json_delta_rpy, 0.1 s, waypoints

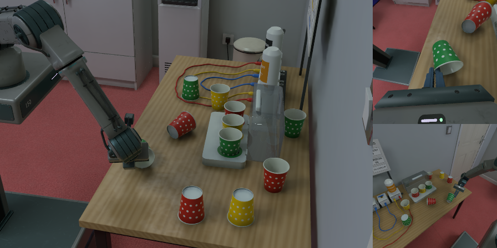R 521 -149 40, -15 67 -73, 97 24 2, 4. Base. Camera 857 -1207 856, -13 84 -53, 99 17 2

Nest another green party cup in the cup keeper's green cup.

{"arm": {"position": {"x": 0.0, "y": 0.0, "z": 15.0}, "grip": 0.00}}
